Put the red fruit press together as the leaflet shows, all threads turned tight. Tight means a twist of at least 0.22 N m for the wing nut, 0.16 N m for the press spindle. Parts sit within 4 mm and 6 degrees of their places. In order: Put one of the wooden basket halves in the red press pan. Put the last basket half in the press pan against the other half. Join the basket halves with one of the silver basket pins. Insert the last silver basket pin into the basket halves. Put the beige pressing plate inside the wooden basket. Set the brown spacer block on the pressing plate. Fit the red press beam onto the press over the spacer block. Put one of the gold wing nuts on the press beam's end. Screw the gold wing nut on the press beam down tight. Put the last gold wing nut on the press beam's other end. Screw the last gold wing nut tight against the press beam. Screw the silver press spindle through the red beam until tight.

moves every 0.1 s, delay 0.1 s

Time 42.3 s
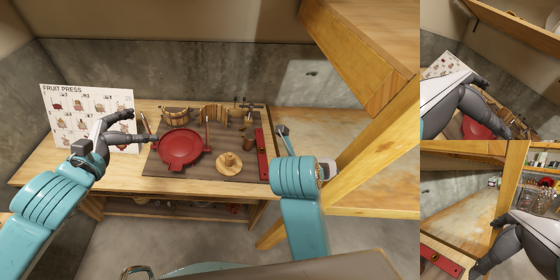C550 R562605315502583555600500496096t515488623i521606624m504606625e557613239 L458579328570532564568499427096t515512623i521394624m504394625e401602232 E493550

hold
B502502502
B509508506
B518516512
B526524518
B533531523
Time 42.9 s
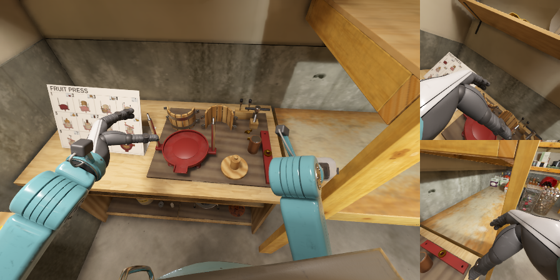C550 R562605316502583555600500497096t515488623i521606624m504606625e558613238 L458578328569532564568500427096t515512623i521394624m504394625e402602231 E493550

B539536527
B543540530
B546542532
B546543533
B545543532
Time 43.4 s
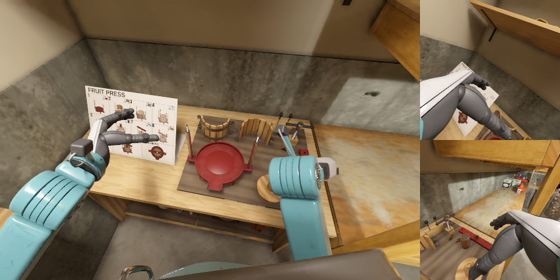C550 R562605315502583555600500496096t515488623i521606624m504606625e560613236 L458579328570532564568499427096t515512623i521394624m504394625e404602230 E493550

B543540530
B539536527
B533531524
B526524519
B519517513
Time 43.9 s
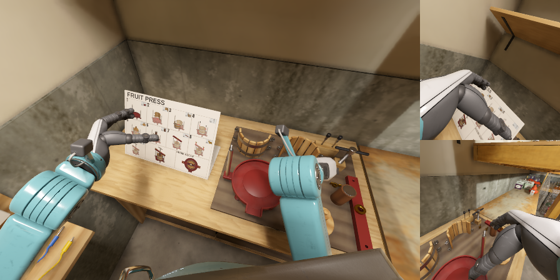C551 R563605315502583555600500496096t515488623i521606624m504606625e559613237 L458579328570532564568499427096t515512623i521394624m504394625e403602230 E493550

B510509507
hold
hold
B500500500 E499500
E484502
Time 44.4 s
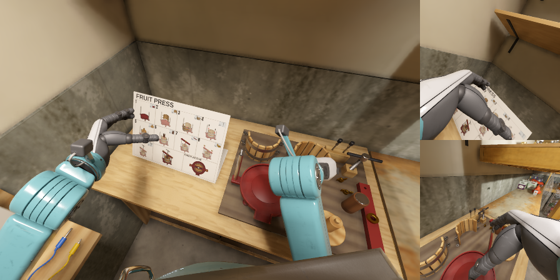C550 R562605315502583555600500496096t515488623i521606624m504606625e557613240 L458578328570532564568500427096t515512623i521394624m504394625e400602232 E493550

E456507
E424511
E402514
E399515
E417512
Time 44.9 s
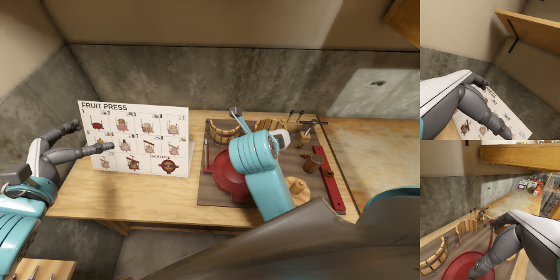C553 R532604332484583553596500529096t515488623i521606624m504606625e551612258 L429578310545532583588499453096t515512623i521394624m504394625e406601200 E474553

E449508
hold
hold
hold
hold
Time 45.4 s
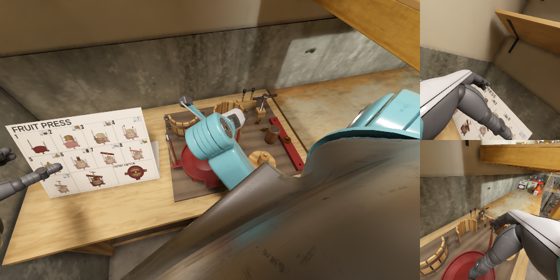C555 R508603337472583548586500550096t515488623i521606624m504606625e544611269 L413577292525532591597499474096t515512623i521394624m504394625e416600180 E461555

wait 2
R491502505503498503500t500503501i500497501m500497500
R482503510506495507500t500508501i500492501m500491500
R474505514507493512500t500512501i500489501m500488500
R468505516509492515500t500512500i500488500m500488500
R462504518511491519500t500511500i500489500m500488500e515500509
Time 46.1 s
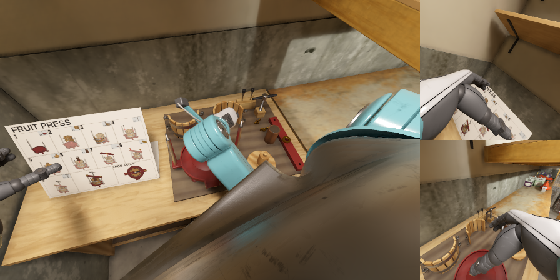C555 R500604341461577551583505556087t515496625i521597626m504598625e545611269 L413577292525532592597499474096t515512623i521394624m504394625e416600180 E461555

R460503520511489522500t500512500i500489500m500488500e525499525
R462500522511488524500t500514500i500488500m500488500e530496534
R467496524512489524500t500512500i500489500m500488500e526495530
R474489526513490522500t500511500i500488500m500488500
R481482528516490520500t500509500i500493500m500489500
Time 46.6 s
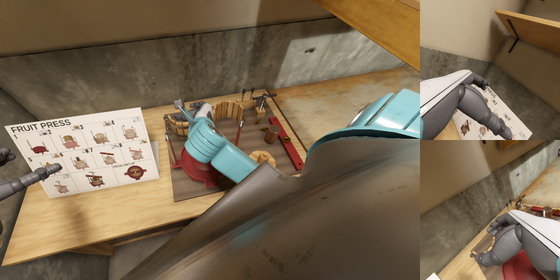C555 R479604352428544553566521572050t515514624i521579626m504580625e556610280 L413577292525532591597499474096t515512623i521394624m504394625e416600180 E461555

R489475531519490516500t500507500i500494500m500495500e520491524
R496471532521491512500t500503500i500496500m500497500e519490525
R503468531523493508500t500499500i500498500
R507467528525494504500t500505499i500495499m500497499
R510467525525495499500t500502500i500499500m500499500
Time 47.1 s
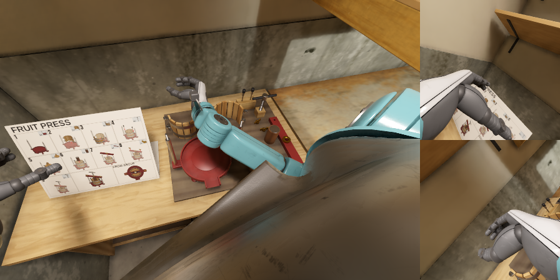C555 R474589368412505548548507587032t515523625i521570626m504570625e564606291 L413577292525532591597499474096t515512623i521394624m504394625e416600180 E461555

R511469522525497496500t500501500
R511471519525498493500
R511474516524499491500i500501500
R511478515524500488500
R511482515524500486500
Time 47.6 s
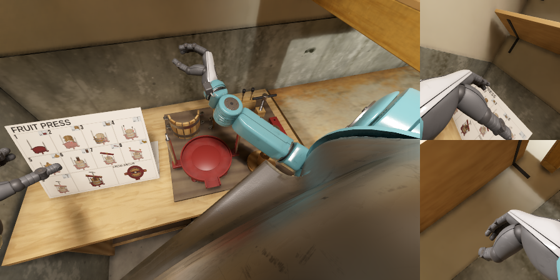C555 R479572379409492541540463583030t515524624i521569626m504569625e568603298 L413577292525532592597499474096t515512623i521394624m504394625e416600180 E461555

R510487515523501483500
R509492516522501480500
R508498518520501477500
R508506520518501474500
R508517523514501471500
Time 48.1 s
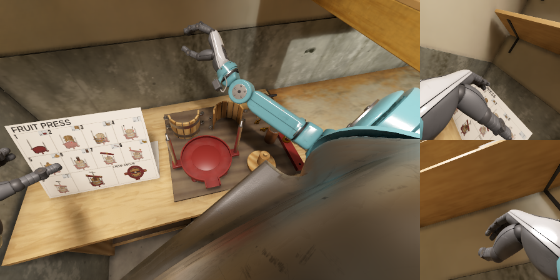C555 R484567388409507541520422559030t515524624i521569625m504569625e577594309 L413577292525532592597499474096t515512623i521394624m504394625e416600180 E461555

R509526525509500470500
R511534526502500471500
R512540526496501473500
R513543523491501476500
R515544519487502479500
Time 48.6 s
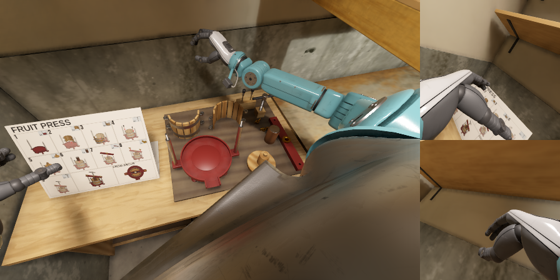C555 R490584401424548543476416549030t515524624i521569625m504569625e586576321 L413577292525532592597499474096t515512623i521394624m504394625e416600180 E461555

R517545516484504481500
R517546513482505483500
R519546510479507485500
R521546508478509486500
R523545505477511487500
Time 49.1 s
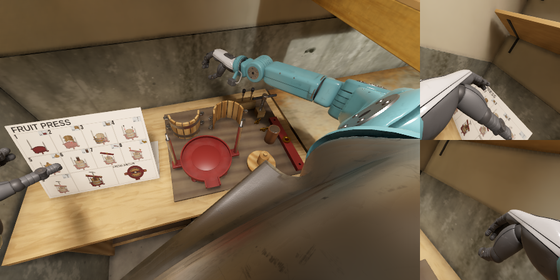C555 R500610408448581527456448573030t515524624i521569625m504569625e584573326 L413577292525532592597499474096t515512623i521394624m504394625e416600180 E461555

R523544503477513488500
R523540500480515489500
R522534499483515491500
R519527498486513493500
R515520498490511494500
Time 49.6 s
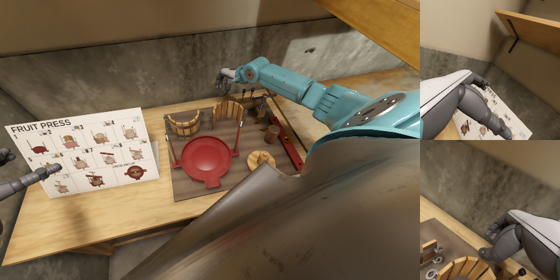C555 R513632408469595502471489595030t515524624i521569625m504569625e577577327 L413577292525532592597499474096t515512623i521394624m504394625e416600180 E461555

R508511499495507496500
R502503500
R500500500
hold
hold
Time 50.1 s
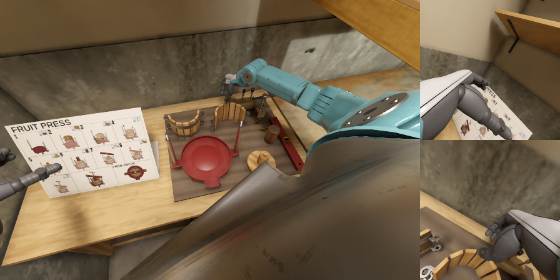C555 R517638408474597496481499598030t515524624i521569625m504569625e575578327 L413577292525532592597499474096t515512623i521394624m504394625e416600180 E461555

hold
R500492498502496498500
R500486495505492495500
R501492484509486492500
R502501473511481490500
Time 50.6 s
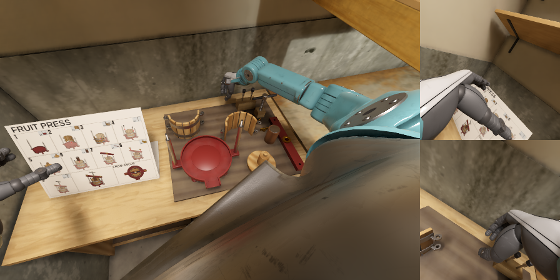C555 R518635407478598498475496597030t515524624i521569625m504569625e577576327 L413577292525532592597499474096t515512623i521394624m504394625e416600180 E461555

R503500468507478488500
R503497468500477488500
R502503477496482490500
R501511488497488493500
R500509496498494497500
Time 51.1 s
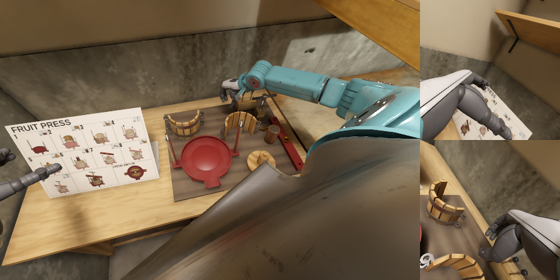C555 R520635393498600502441497581030t515524624i521569625m504569625e587570325 L413577292525532592597499474096t515512623i521394624m504394625e416600180 E461555

hold
hold
hold
R500495499500503500500
R502490499500508500500
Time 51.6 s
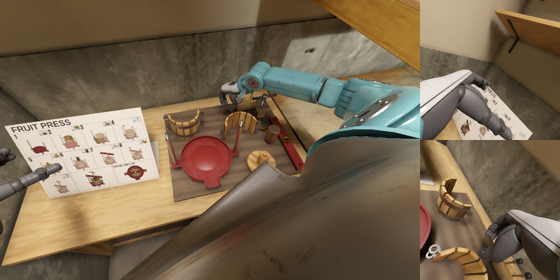C555 R520637391500600500437500577030t515524624i521569625m504569625e586570326 L413577292525532592597499474096t515512623i521394624m504394625e416600180 E461555

R509493499500514500500
R516499499500519500500
R521501498500522500500
R521499497500521500500
R514504498500516500500
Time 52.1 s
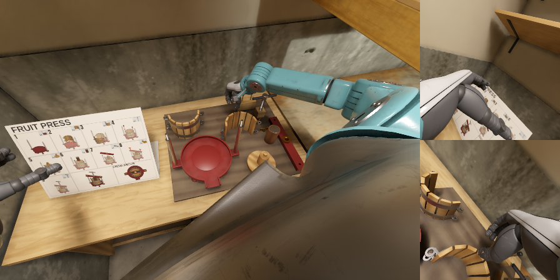C555 R526635391500600500460500592030t515524624i521569625m504569625e590569323 L413577292525532592597499474096t515512623i521394624m504394625e416600180 E461555

R506510499500511500500
R502508500
hold
R500500500
hold
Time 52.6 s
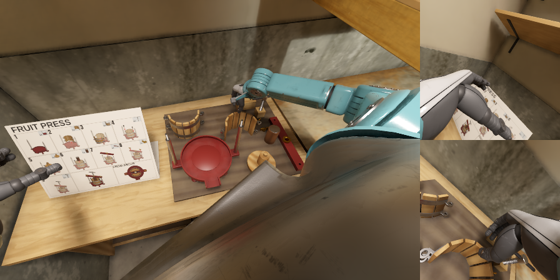C555 R530638390500600500477500597030t515524624i521569625m504569625e591571321 L413577292525532591597499474096t515512623i521394624m504394625e416600180 E461555

hold
hold
R499505501
R499510501
R500517501
R500522501
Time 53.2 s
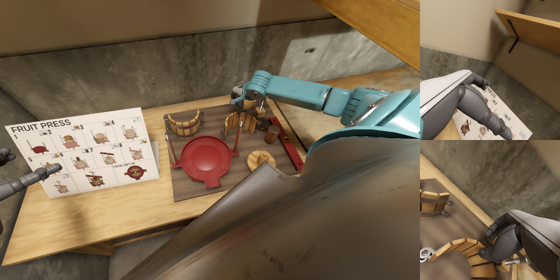C555 R529640390500600500476500597030t515524624i521569625m504569625e590573321 L413577292525532592597499474096t515512623i521394624m504394625e416600180 E461555

R500525500e492511498
R500524500
R500521500
R500516500t500503500i500497500m500497500
R500512500t500505500i500495500m500495500
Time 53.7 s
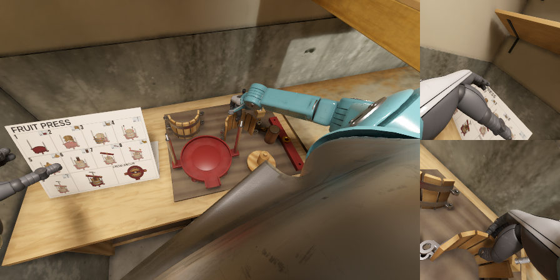C555 R529653390500600500476500597030t515524624i521569625m504569625e585579320 L413577292525532592597499474096t515512623i521394624m504394625e416600180 E461555

R500509500t500505500i500495500m500495500
R500505500t500505500i500495500m500495500
Rt500504500i500495500m500495500
R500500500t500504500i500495500m500495500
Rt500504500i500494500m500495500
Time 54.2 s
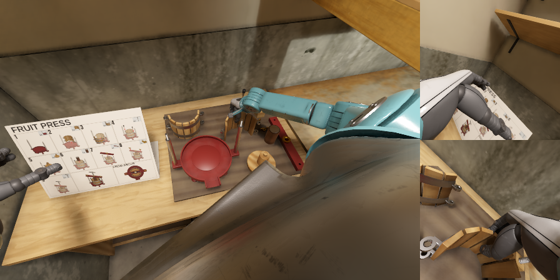C555 R529656390500600500476500597015t515531624i521561626m504561625e584581319 L413577292525532592597499474096t515512623i521394624m504394625e416600180 E461555

Rt500504500i500494500m500495500
Rt500504500i500494500m500495500
Rt500505500i500494500m500494500
Rt500499500i500497500m500494500
Rt501511496i499492496m500496497
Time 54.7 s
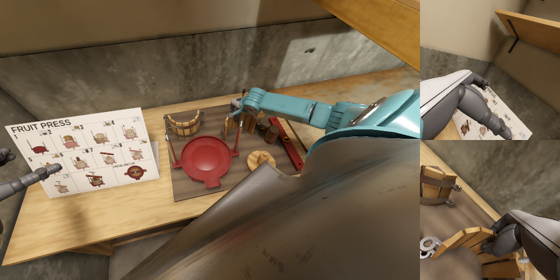C555 R529656390500600500476500597005t515535625i521555626m504555626e584581319 L413577292525532592597499474096t515512623i521394624m504394625e416600180 E461555

Rt502523490i499485492m500494495
Rt504533485i498481490m501492494
Rt503531486
hold
Rm500490495
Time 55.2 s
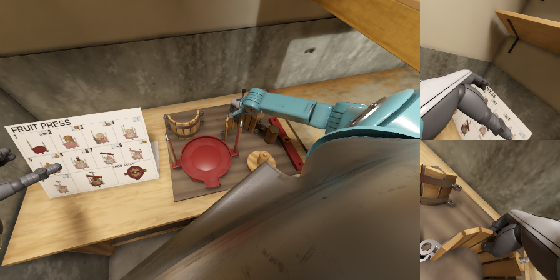C555 R529656390500600500476500597002t516536624i523553625m505554625e584581319 L413577292525532592597499474096t515512623i521394624m504394625e416600180 E461555

hold
hold
hold
R499492500
R499483500
R499470500
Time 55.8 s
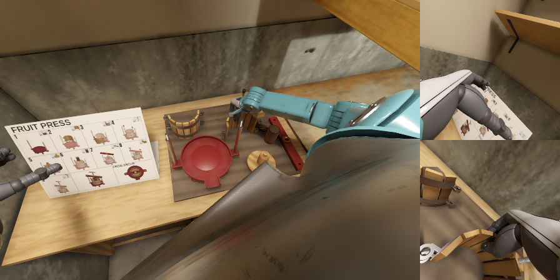C555 R529654390500600500476500597002t515536624i523552625m505554625e584580319 L413577292525532591597499474096t515512623i521394624m504394625e416600180 E461555

R497461498
R491456495500501500500t505530486i496482491
R483459490
R472476485
R463495480
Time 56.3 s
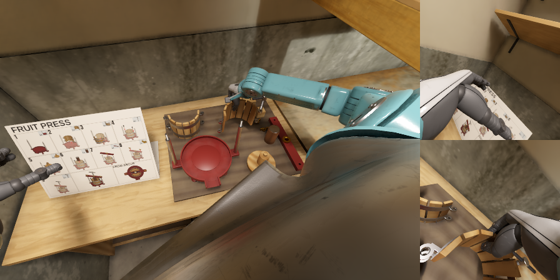C555 R524634388500600500477500597002t515536624i522553625m504554625e589573322 L413577292525532592597499474096t515512623i521394624m504394625e416600180 E461555

R458505477
R457506476e472523500
R457501476e471520501
R458496475e470518501
R463498473e472517498
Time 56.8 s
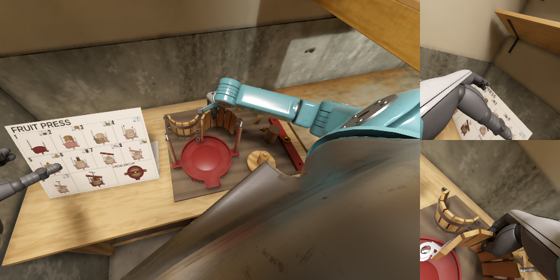C555 R501635375500600500477500597002t515536624i522553625m504554625e576583322 L413577292524532592597499474096t515512623i521394624m504394625e416600180 E461555

R470502472500501500500e477516495
R483506477
R494508485
R500506493
R500502497
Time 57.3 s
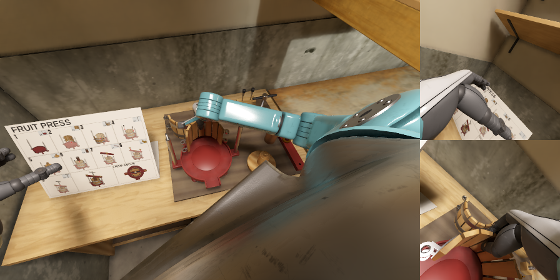C555 R491637364500600500478500598002t515536624i522553625m504554625e567590319 L413577292525532592597499474096t515512623i521394624m504394625e416600180 E461555

hold
hold
hold
hold
R500502500498501499500
R500504500497502499500
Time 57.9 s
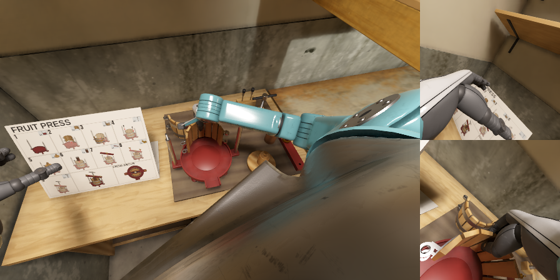C555 R491638363500600500478500598002t515536624i522553625m504554625e567591319 L413577292525532592597499474096t515512623i521394624m504394625e416600180 E461555

R501507500496502498500
R501508499496503498500
R501510499
R500510498499501500500
R501508496
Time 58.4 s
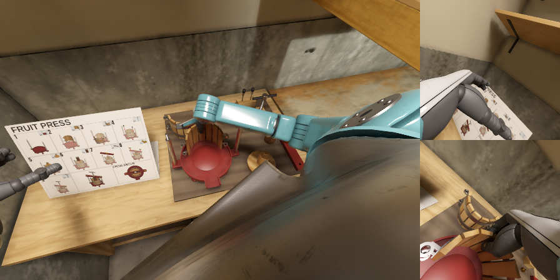C555 R491642363502600495482506598002t515536624i522553625m504554625e565592319 L413577292525532591597499474096t515512623i521394624m504394625e416600180 E461555

R502504493
R502501491
R502500492
R501501495
hold
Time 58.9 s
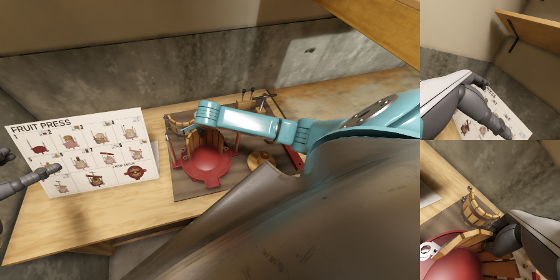C555 R492644359502600494483506598002t515536624i522553625m504554625e566593317 L413577292525532592597499474096t515512623i521394624m504394625e416600180 E461555

Rt506531485
hold
hold
hold
R500500500t504523491i498486494m500493497
Rt501508498i499495498m500497499
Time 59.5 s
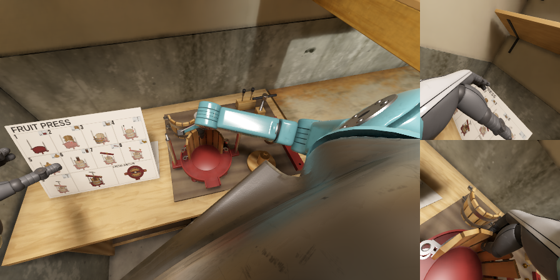C555 R492644359502600494483506598002t516536624i522553625m504554625e566593317 L413577292525532592597499474096t515512623i521394624m504394625e416600180 E461555

Rt500499500i500501500m500501500
Rt500499500i500501500m500501500
Rt500499500i500502500m500502500
Rt500498500i500502500m500502500
Rt500495500i500507500m500506500
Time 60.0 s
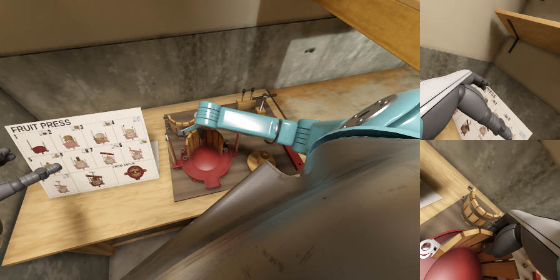C555 R492644359502600494483506598007t516533625i522555625m504556625e566593317 L413577292525532592597499474096t515512623i521394624m504394625e416600180 E461555

Rt500493500i500509500m500509500
Rt500496500
Ri499505500
Ri499502500
hold
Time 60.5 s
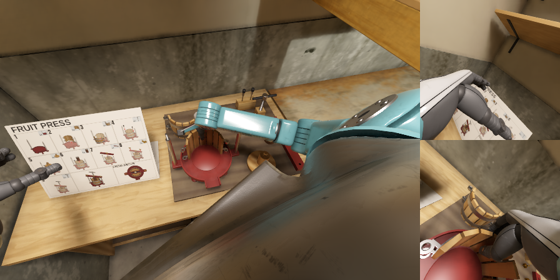C555 R492644359502600494483506598022t516528625i521565625m504565625e566593317 L413577292525532592597499474096t515512623i521394624m504394625e416600180 E461555

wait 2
R500499500
R500491500
R500482500
R500472500
R499466500501500501500t499498500i500502500m500502500
R491466502508499505500t499496500i500504500m500504500e502494506
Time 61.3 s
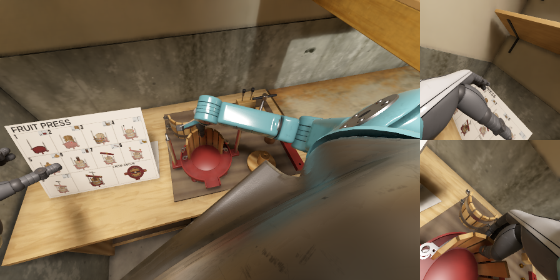C555 R492637359502600494483506598023t516528625i521565625m504565625e566592318 L413577292525532592597499474096t515512623i521394624m504394625e416600180 E461555

R482472505515499509500e500499501
R472489513517499511500t500498500e491506497
R466506521513498508500e481509497
R469517531500498499500e466502508
R477521535487498490500
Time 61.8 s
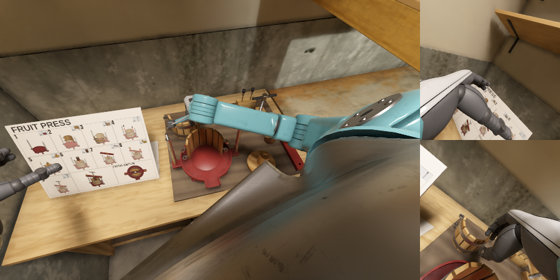C555 R481628365489598516481482597030t515525625i521569625m504569625e563592319 L413577292524532592597499474096t515512623i521394624m504394625e416600180 E461555

R486521525486498490500
R494519511492499495500
R499512502497499498500
hold
hold
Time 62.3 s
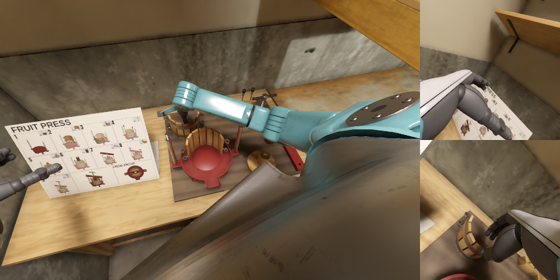C555 R474637375500600500478500597030t515525625i521569625m504569625e548590324 L413577292525532592597499474096t515512623i521394624m504394625e416600180 E461555

hold
hold
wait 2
R500501500
hold
hold
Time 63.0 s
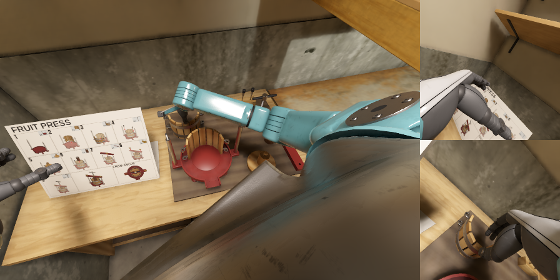C555 R474638375500600500477500597030t515525625i521569625m504569625e548590324 L413577292525532592597499474096t515512623i521394624m504394625e416600180 E461555

hold
R500504500
R500510500
R500517500500501500500
R500522500
R500524500
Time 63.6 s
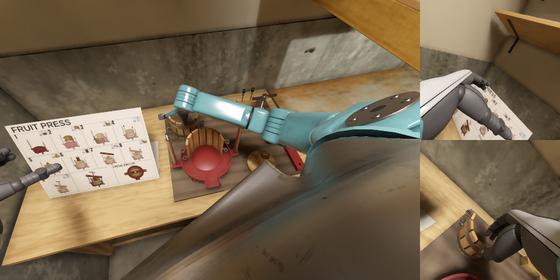C555 R474642375501600500478501598030t515525625i521569625m504569625e548591323 L413577292525532592597499474096t515512623i521394624m504394625e416600180 E461555

R501524500
R500520500
R500516499t500504500i500497500m500497500
R500512500t500506500i500495500m500495500
R500509500t500506500i500495500m500495500
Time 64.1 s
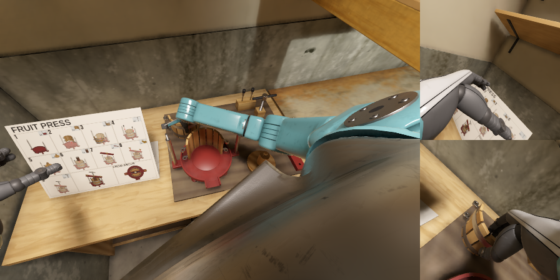C555 R474653375501600500478501598029t515525625i521569625m504569625e546594320 L413577292525532592597499474096t515512623i521394624m504394625e416600180 E461555

R500505500t500505500i500495500m500495500
Rt500505500i500495500m500495500
Rt500505500i500495500m500495500
Rt500505500i500494500m500495500
Rt500505500i500494500m500494500
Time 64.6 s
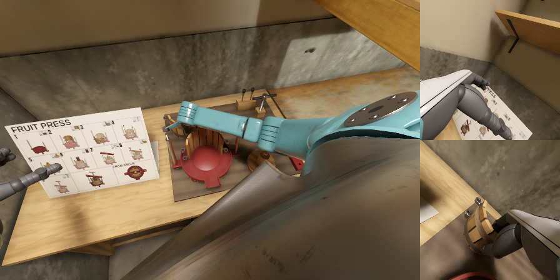C555 R474656375500600500478500598012t515534625i521561626m504561626e545595319 L413577292525532592597499474096t515512623i521394624m504394625e416600180 E461555

Rt500505500i500494500m500494500
Rt500500499m500494500
Rt501512496i499493497m500497498
R500500500t502524490i499486493m500494495
Rt504533484i499482490m501492494
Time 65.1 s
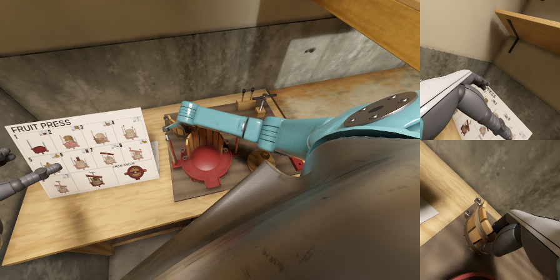C555 R474656375500600500478500598005t515535625i521555626m504555626e545595319 L413577292525532592597499474096t515512623i521394624m504394625e416600180 E461555

Rt504531485
Rt504530486i500481491m501490495
hold
Ri503480491
R500498500 L500498500e505502501
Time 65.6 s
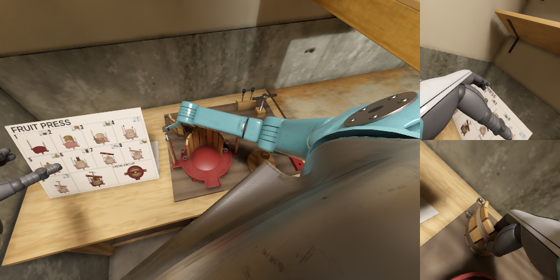C555 R474656375500600500478500598002t514538624i517555625m505556625e545595319 L413577292525532592597499474096t515512623i521394624m504394625e416600180 E461555

R500492500e499497495 L500493500e517503504
R500485500e497492490 L500486500e526500506
R500479500501500501500e496487489 L501479499e528494508
R500474500e496485489 L500474499e525490510
R500472500e496484491 L500473500e521488511
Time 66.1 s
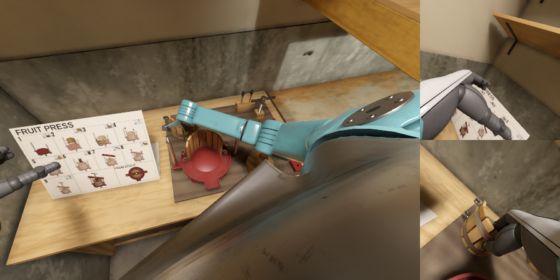C555 R474655376500600500478500598002t516539624i521555625m505556625e544597317 L412576292525532591597499474096t515512623i521394624m504394625e424605183 E461555

R499476499e496483493 L500478500e518486508
R500479500e496482494 L500480500e515485505
R500480500e496482494 L500480500e514483504
R500479500e496482494 L500479500e514483505
R500479500e496482493 L500479500e514483506
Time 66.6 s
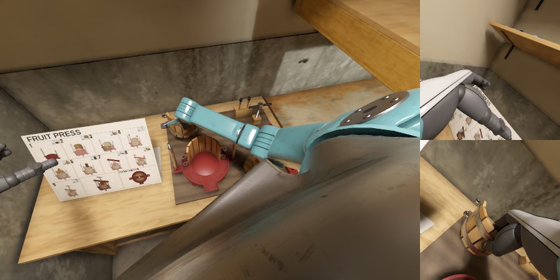C555 R473654377500600500478500598002t516539624i521555625m505556625e541599314 L412575293525532591597499474096t515512623i521394624m504394625e433609188 E461555

R500479500e495482493 L500479500e515483507
R500479500e495482493 L500480500e516483507
R500481500e494483492 L500482500e518483506
R500486500e493483491 L500486500e520482503
R500493499e493490492 Le518490503
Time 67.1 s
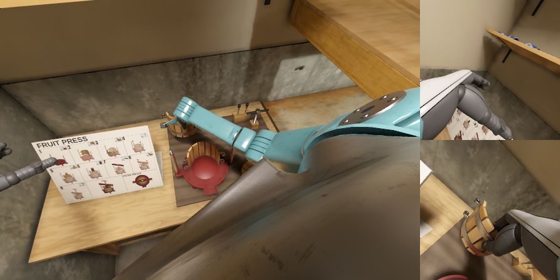C555 R472654378500600500478500598002t516539624i521555625m505556625e538600311 L411576294525532591597499474096t515512623i521394624m504394625e440610193 E461555

Re496498495
hold
hold
hold
R501491500
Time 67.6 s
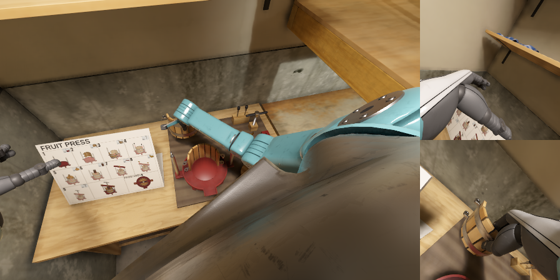C555 R472656377500600500478500598002t516539624i521555625m505556625e536601308 L411578294525532591597499474096t515512623i521394624m504394625e445611193 E461555

R501482499
R503469496
R505460492
R510458484
R516461475
